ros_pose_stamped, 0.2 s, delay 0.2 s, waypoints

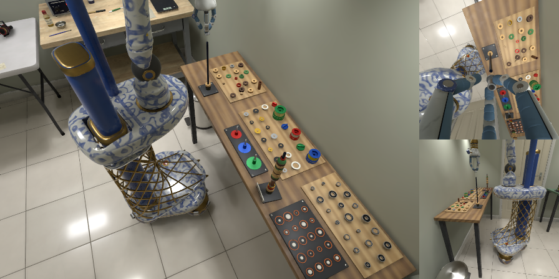R 405 67 1149, 0 1 -100, 43 -90 -1, 21, tips 0 -25 147, 14 8 149, -13 8 148. Base. Camera -251 -774 1760, 37 46 -81, 77 -63 -1
pose: {position: {x: 0.4051, y: 0.0669, z: 1.1488}, orientation: {x: -0.975, y: -0.221, z: 0.001, w: 0.004}}
gripper: {position: 0.0214}
thumb: {thumb_x: 0.0000, thumb_y: -0.0248, thumb_z: 0.1466}
index: {index_x: 0.0141, index_y: 0.0076, index_z: 0.1485}
middle: {middle_x: -0.0132, middle_y: 0.0077, middle_z: 0.1483}
base: {forward: 0.0000, left: 0.0000, turn_left: 0.000}

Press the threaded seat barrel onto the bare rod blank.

pose: {position: {x: 0.4051, y: 0.0669, z: 1.1388}, orientation: {x: -0.974, y: -0.227, z: 0.001, w: 0.003}}
gripper: {position: 0.0065}
thumb: {thumb_x: 0.0000, thumb_y: -0.0249, thumb_z: 0.1471}
index: {index_x: 0.0012, index_y: 0.0066, index_z: 0.1435}
middle: {middle_x: 0.0001, middle_y: 0.0066, middle_z: 0.1430}
base: {forward: 0.0000, left: 0.0001, turn_left: 0.000}
